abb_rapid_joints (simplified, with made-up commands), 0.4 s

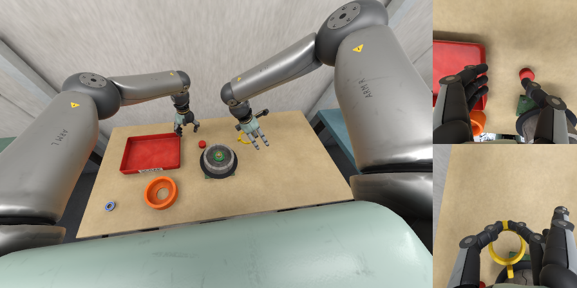R joints 108 13 -139 96 -70 2 -25, 551 -255 160, 11 -46 -88, -97 -22 -1, 2, tips 0 -10 143, 23 89 140, 0 10 146, -23 79 145. L joints 91 3 -122 53 -65 18 -125, 647 80 113, 0 2 -100, 0 -100 -2, 60, tips 0 39 145, 23 -38 146, 0 -38 147, -23 -38 146. Torso joints 844. Base. Head -7 56. Camera 127 -10 739, 55 -7 -83, -13 -99 0
T_ROB_R: MoveAbsJ [108.4,12.6,-139.1,96.3,-69.7,1.7,-25.0], v10, fine, tool0;
T_ROB_R: g_MoveTo 2.2;
T_ROB_R: Set_thumb [0.0,-10.4,143.2];
T_ROB_R: Set_index [23.0,88.8,140.2];
T_ROB_R: Set_middle [0.0,9.5,146.1];
T_ROB_R: Set_ring [-23.0,78.6,144.6];
T_ROB_L: MoveAbsJ [91.0,2.5,-122.3,53.3,-64.6,18.3,-125.3], v10, fine, tool0;
T_ROB_L: g_MoveTo 60.1;
T_ROB_L: Set_thumb [0.0,39.5,145.0];
T_ROB_L: Set_index [23.0,-37.8,146.4];
T_ROB_L: Set_middle [0.0,-38.4,146.6];
T_ROB_L: Set_ring [-23.0,-38.0,146.1];
Set_torso [844.4];
Set_base [0.0,0.0,0.0];
Set_head [-7.5,56.1];

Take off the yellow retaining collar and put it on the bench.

T_ROB_R: MoveAbsJ [94.4,17.3,-134.1,85.3,-70.3,-10.0,-35.2], v300, fine, tool0;
T_ROB_R: g_MoveTo 0.0;
T_ROB_R: Set_thumb [0.0,21.9,120.5];
T_ROB_R: Set_index [23.0,88.5,140.0];
T_ROB_R: Set_middle [0.0,-40.6,102.0];
T_ROB_R: Set_ring [-23.0,78.1,144.8];
T_ROB_L: MoveAbsJ [91.1,2.5,-122.5,53.4,-64.5,18.4,-125.2], v10, fine, tool0;
T_ROB_L: g_MoveTo 60.0;
T_ROB_L: Set_thumb [0.0,39.8,145.3];
T_ROB_L: Set_index [23.0,-38.6,147.0];
T_ROB_L: Set_middle [0.0,-38.0,146.6];
T_ROB_L: Set_ring [-23.0,-38.4,145.9];
Set_head [-7.5,56.0];
